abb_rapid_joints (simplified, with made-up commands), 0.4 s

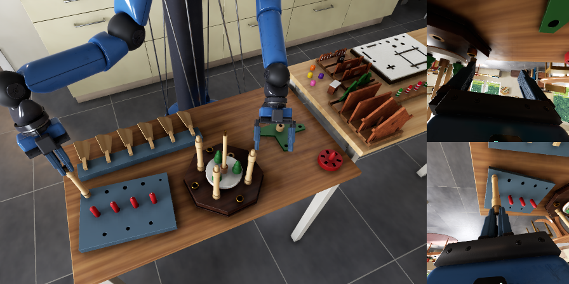R joints 84 26 76 19 -95 -71, 205 -735 911, 34 -6 -94, 18 98 0, 9. L joints -44 27 42 16 -19 -19, 529 -252 805, 48 -60 -64, 77 63 -1, 94. Torso joints 743. Base. Camera 742 -764 1512, -41 45 -79, 74 67 -1
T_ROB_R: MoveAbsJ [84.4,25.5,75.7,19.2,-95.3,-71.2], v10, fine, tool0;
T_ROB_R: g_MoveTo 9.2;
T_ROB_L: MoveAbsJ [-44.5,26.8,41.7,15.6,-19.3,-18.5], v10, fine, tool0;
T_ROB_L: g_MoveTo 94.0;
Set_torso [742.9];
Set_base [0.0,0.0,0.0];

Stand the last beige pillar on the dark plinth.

T_ROB_R: MoveAbsJ [84.1,25.3,82.9,19.5,-101.6,-68.2], v100, fine, tool0;
T_ROB_R: g_MoveTo 0.2;
T_ROB_L: MoveAbsJ [-44.4,26.7,41.8,15.6,-19.3,-18.6], v10, fine, tool0;
Set_base [-0.1,-0.1,0.0];
